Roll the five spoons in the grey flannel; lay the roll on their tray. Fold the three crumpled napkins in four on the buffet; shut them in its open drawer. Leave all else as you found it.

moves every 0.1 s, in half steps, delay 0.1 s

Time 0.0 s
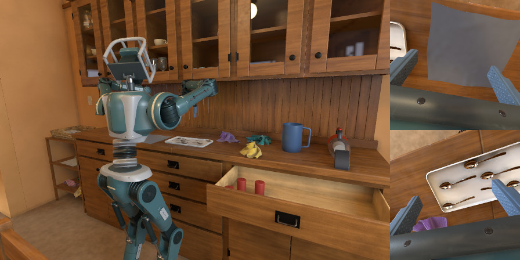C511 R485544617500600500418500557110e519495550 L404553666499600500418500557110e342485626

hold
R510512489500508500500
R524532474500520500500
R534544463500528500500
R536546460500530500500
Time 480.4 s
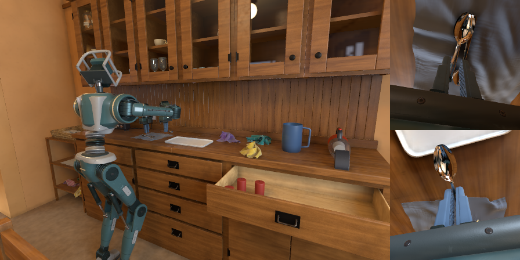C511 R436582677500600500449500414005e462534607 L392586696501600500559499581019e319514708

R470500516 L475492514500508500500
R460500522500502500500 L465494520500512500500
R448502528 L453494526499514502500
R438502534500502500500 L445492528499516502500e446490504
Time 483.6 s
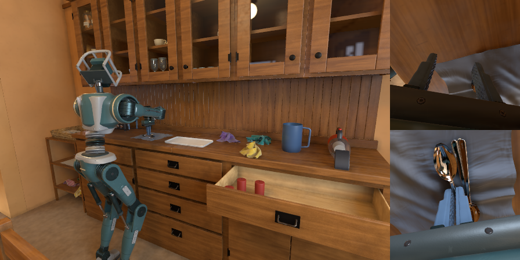C511 R395593700500600500438500421005e432538635 L358580713500600500590500544056e284512708

hold
L500500500
hold
R501502498
R501504498
R500506500
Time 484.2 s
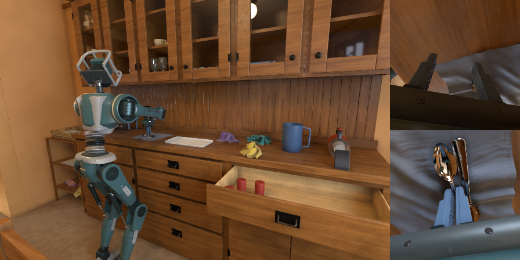C511 R395593700499600500438500421005e432538635 L358580713500600500590500543056e284512708

R500506500
R500508500
R500508500
R500498500
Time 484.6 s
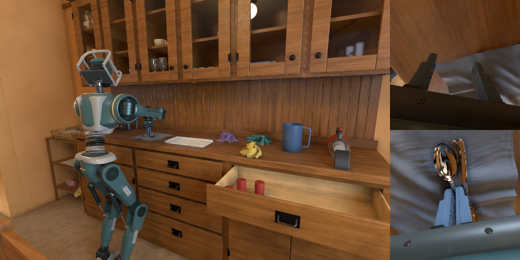C511 R396594700499600500438500421005e432539635 L358580713500600500590500543056e284512708

hold
hold
hold
hold
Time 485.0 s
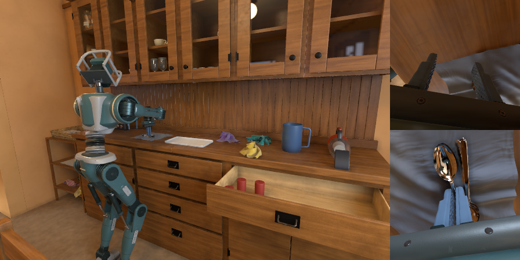C511 R396594700500600500438500421005e432539635 L358581713500600500590500543056e284512708

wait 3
R500500500498498499510
R500500500498498499507
R500500500500500500500
hold
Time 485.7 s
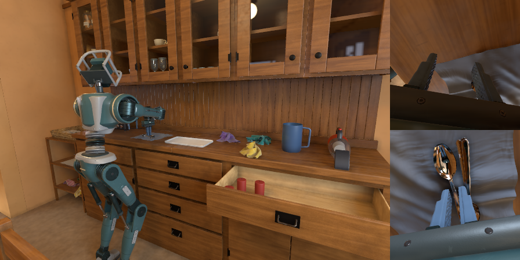C511 R395594701500600499439499421013e432539635 L358580713500600500590500543056e284512708

hold
hold
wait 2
R500494500
R500486500
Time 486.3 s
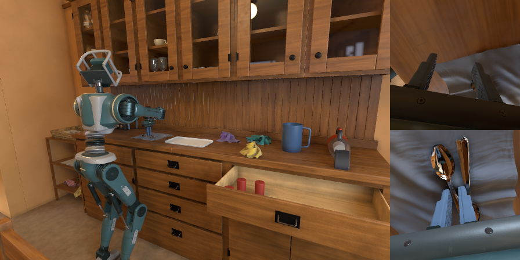C511 R396594700500600500439500421012e432539635 L358580713500600500590500543056e284512708

R500478500
R500472500
R500468500
R499470497500498500540
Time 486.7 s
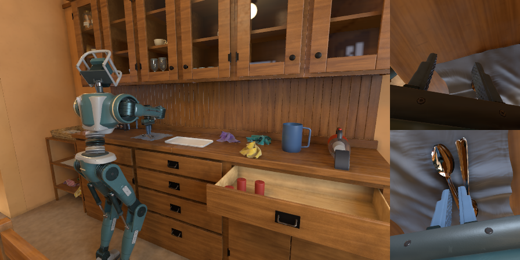C511 R396590700500600500439500421012e432537635 L358580713500600500590500543056e284512708

R502478492500490500540 L501500498500506500500
R506488487500482500540 L503500495500514500500
R512492481500474500534 L504500493500520500500
R513492475500466500500 L505500494500524500500
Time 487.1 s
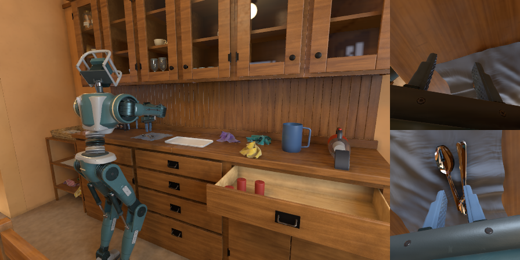C511 R396585699500600500444500417032e434534635 L358581712500600500592500539056e284513708

R511492474500462500500 L506500492500526500500
R513494475500464500500 L504500491500524500500
R513494475500464500500 L504502493500524500500
R513494473500464500500 L504502493500526500500
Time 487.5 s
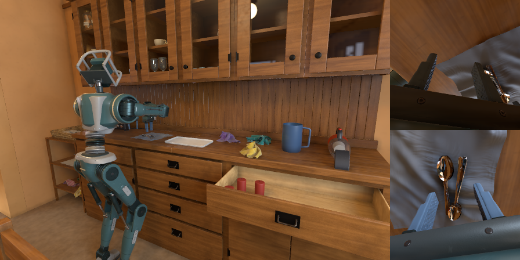C511 R399583694500600500468500405057e440534631 L359580710500600500598500522056e285513708

R513494473501464498500 L504500491500526500500
R513494475501464498500 L504500491500524500500
R512492477498464499500 L505500494500524500500
R512494477498464499500 L505502494500526500500e506496501
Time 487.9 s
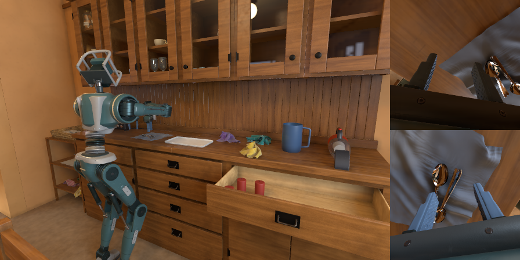C511 R401582688500600501495501400057e445533627 L360581709500600500600500503056e286513709

R509496478500464500500 L506500492500524500500e506494501
R505498480500462500500 L504500491500522500500e504494500
R504500484500464500500 L504500491500522500500e506500501
R503500486500464500500 L506500492500522500500e506498501
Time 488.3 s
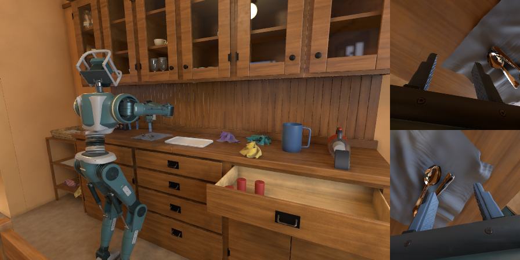C511 R403581683500600500523500403057e449532624 L361581707500600500599500484056e287512709

R505500485500464500500 L506500492500522500500e506498501
R506500483500464500500 L504500491500522500500
R504500484500464500500 L506500492500520500500
R504500484498464499500 L506500492500520500500
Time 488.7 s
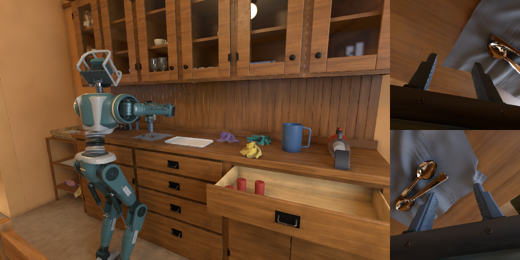C511 R404581680500600501548500412057e452532622 L363581705500600500595500468056e289512709

R505500485498464499500 L506500492500522500500
R504500484500464500500 L504500491500522500500
R504500484500466500500 L504500493500520500500
R505500487500468500500 L505500494500518500500
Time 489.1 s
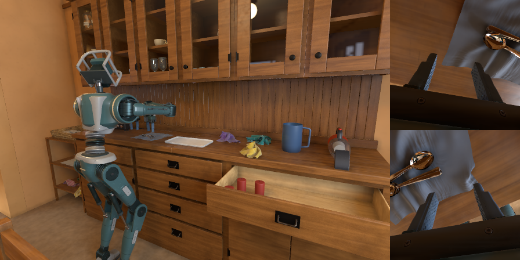C511 R405581676500600500570500429057e454532619 L364581703500600500588500453056e290513709

R503500490500476500500 L504500496500514500500
R501500494500486500500 L502500496500510500500
R502500496
R501500498500498500500
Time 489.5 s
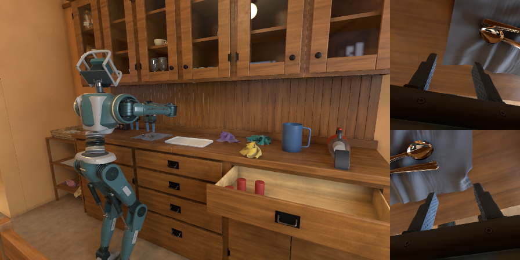C511 R406581674500600501582500443057e455532618 L365581702500600500583500444056e291513709

hold
hold
R498506499 L499504497500498500500
R497512496 L497510492500496500500
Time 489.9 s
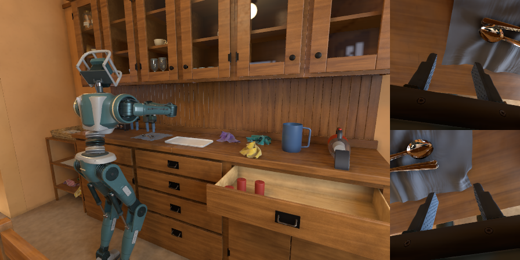C511 R406581674500600501583500444057e455532617 L365581702500600500583500444056e291513709

R493518492 L495520484500492500500
R490526488497500501500 L494526477500488500500
R488532485 L494532472501484498500
R488536485 L492536471500484500500
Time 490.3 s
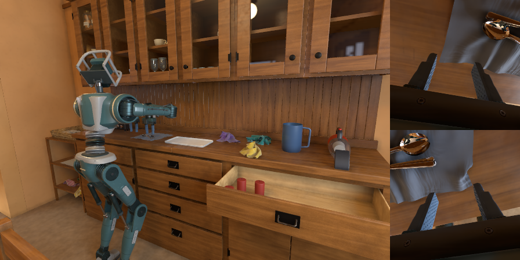C511 R404585672500600499583500444057e455534617 L364585698500600500586500449056e291515710

R490534488 L494534477500488500500
R493530492 L496530485500492500500
R497526496 L497528492e506506501
R499526497 L499526497500498500500
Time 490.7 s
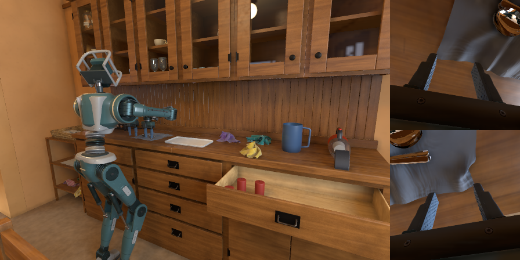C511 R402592669500600499583500444057e455538616 L362592694500600500590500457056e291518710

R500522500 L500520500
R502514501 L500514500
R500506500 L500508500
R500502500
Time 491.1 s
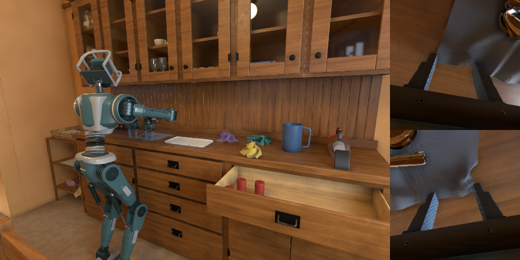C511 R402596669500600499583500444057e455540616 L362596694500600500590500457056e292519710

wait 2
R500502500 L500500500
R500504500 L500502500
R500506500 L500504500
R500506500 L500506500
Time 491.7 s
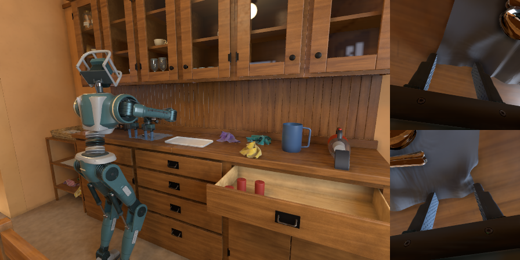C511 R402597669500600499583500444057e455540616 L362597694500600500590500457056e292519710

R500506500 L500506500
R500508500500502500497
R500508500500502500494 L500506500500500500494
R499506502
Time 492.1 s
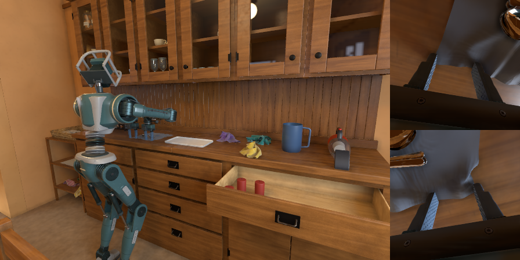C511 R402597669500600500582500443055e455540616 L362597694500600500590500457056e292520710

R497506501498500499494 L503506499500500500494
hold
R499506502499500502494 L503506499498500499494
R499506502
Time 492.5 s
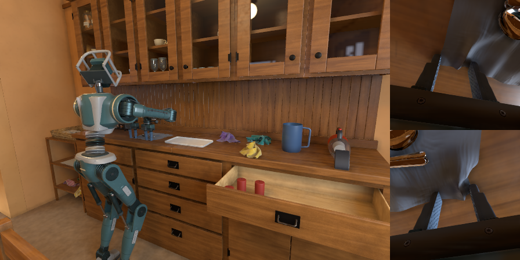C511 R402597670500600500582500443045e454541616 L363597694500600501590500457044e293520710

R499506502498500499494 L503504499500500500494
hold
R497506501500500500494 L503506499500500500494
R497506501
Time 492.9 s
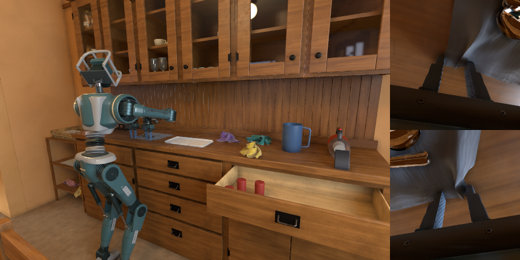C511 R401597670500600500582500443033e454541617 L363597693500600501590500457032e293520710

R499506502498500499494 L501504498497500501494
R497506501 L503504499
R499508502500500500494 L503506499500500500494
R497506501
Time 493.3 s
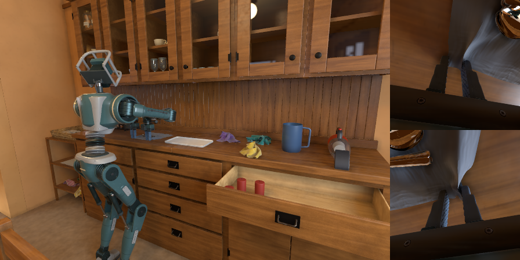C511 R401597671500600500582500443021e453541617 L364597693500600500590500457021e294520710

R500506500498500499494 L501506498500500500494
R497506501 L503506499
R497506501498500499497 L503506499499498502497
hold
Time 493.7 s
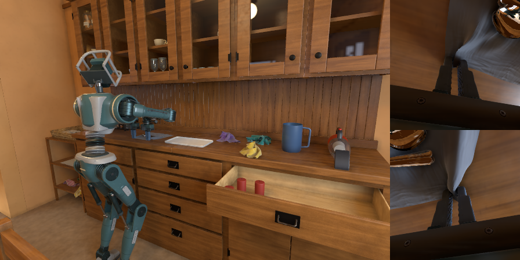C511 R400597671500600500582500443010e453541618 L364597693500600501590500457010e295520710

R500506500500500500497 L498506499500500500497
hold
hold
hold
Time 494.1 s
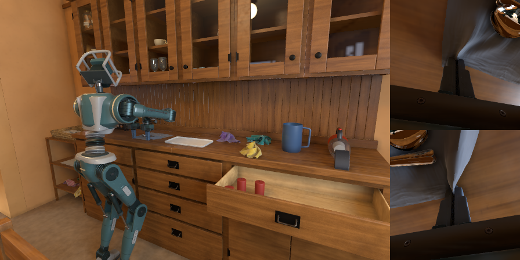C511 R400597671500600500582500443002e453541618 L365597693501600501590500457002e295520710

L497506501
hold
R501506498 L496506498
R498506495 L494504495499502502500
R493504487 L489504490499504502500
R489502481 L487502487499506502500
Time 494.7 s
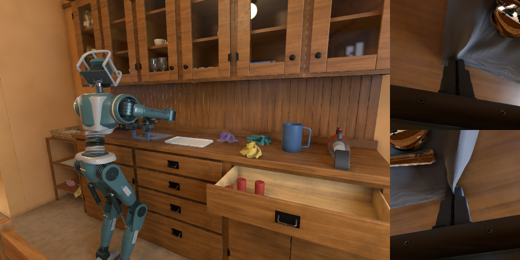C511 R399597671500600500582500443002e453541618 L364597692500600501590500457002e295520710

R488500479 L485500481497506501500
R487498478 L485498481497506501500
R486498479 L486496479500508500497
R486496479 L487496482500508500500
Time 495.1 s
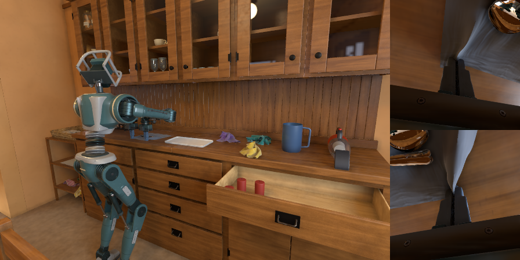C511 R397597667500600500582500443002e453541617 L362597689500600499588500453002e293520710

R488496483 L490498484500506500500
R491498487 L493498487500504500504
R495498493 L495498493
R497500496 L497500496499502502500
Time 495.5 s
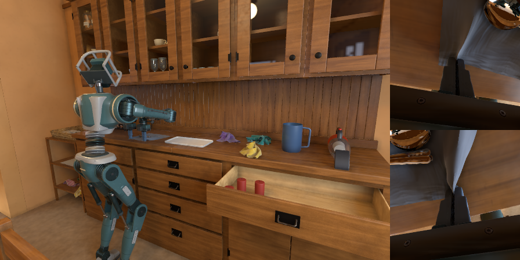C511 R394596663500600500582500443002e453541617 L359596685500600500586500449002e292520710

hold
R500500500 L500500500
hold
hold
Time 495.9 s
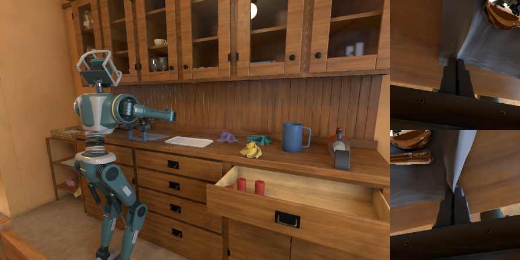C511 R394596663500600500582500443002e453541617 L359596685499600499585500448002e292520710

hold
R502496501496500503500 L502496501497500501500
R503490504494500504500 L503490504495502502500
R504484506493500505500 L505484507492504503500
R504478506489500508500 L506478510490506506500
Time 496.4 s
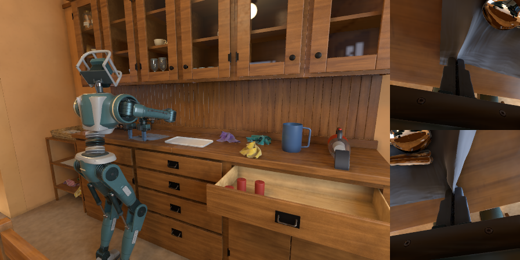C511 R394595663499600497582500443002e453541617 L359595685498600497585500447002e292519710

R505474507487500509500 L508474511487506507500
R507474508487498509500 L508476511487506509500
R507478513486500511500 L509480513487504509500
R510482516486500511500 L511482514484502510500e524490501
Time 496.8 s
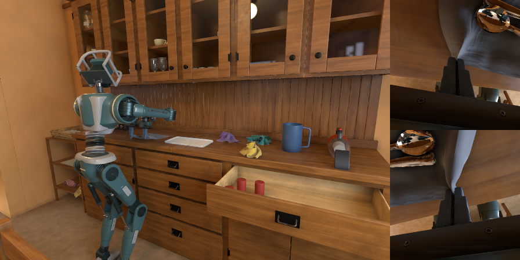C511 R395590665492599489583500444002e453539618 L361590687493599489583500444002e293518710

R512482517484500510500 L512482515483500512500e526494502
R512484517483500512500 L512484517486500511500e521498502
R511486519483500512500 L511486519486500511500
R513488518484500510500 L512488520484500510500
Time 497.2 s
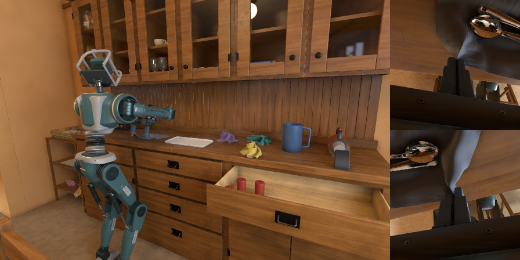C511 R398586668484596477583500444002e451538621 L363586691485596477582499443002e298517710

R512492520486500511500e487486518 L514492521483500512500
R514494521486500511500e487480518 L512494520485500512500
R514494521486500511500e482482522 L514494521486500511500
R514496521484500510500e478484522 L514496521487500509500
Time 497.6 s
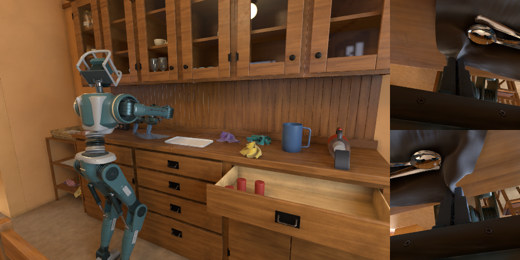C511 R401584672476591466583500444002e448535624 L366584695477591466583500444002e305518710

R514500521487500509500e475488523 L514502521487500509500
R514504521487500509500e472490524 L514504521487500509500
R514508521487500507500e468496524 L514508521488500510500
R513510522489500508500e464494527 L513510522489500508500
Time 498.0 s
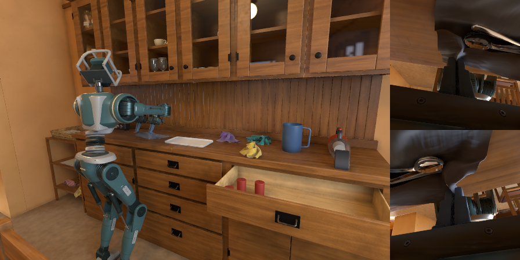C511 R404584677470585456583500444002e442533629 L369584700471585456583499444002e313521710

R512512520490500506500 L512512520490500506500
R512514520493500505500 L512516517493500505500
R510518516493500505500 L510518516493500505500
R509522513494500504500 L509518513494502504500
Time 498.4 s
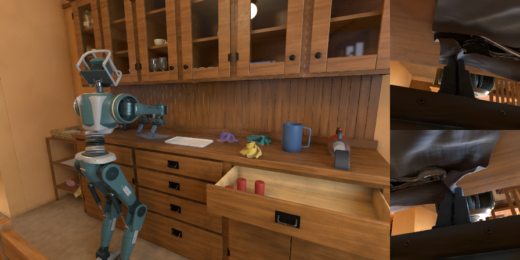C511 R407586681465579450582500443002e434533635 L372587704467580450583500444002e321525708

R506518510496500503500 L508516511496502503500
R505512507497500501500 L505512507499500502500
hold
L499502502
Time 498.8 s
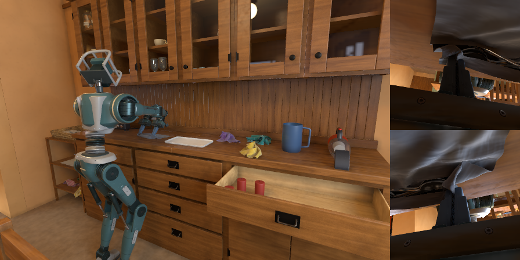C511 R408590684463576447582500443002e426535639 L374590706464577447583500444002e327528706

L499500502500500500500
hold
hold
hold
R502500501500500500510 L499500502500500500510
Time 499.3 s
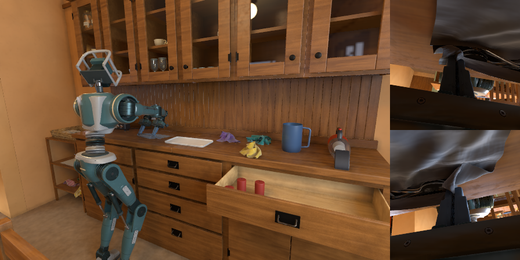C511 R408590684464577447582500443002e425535639 L374590706464577447583500444002e327528706

R504502500500500500518 L500502504500500500518
R505502498 L497504505
R508504497500500500514 L496502504499500502514
R510502498 L494500508
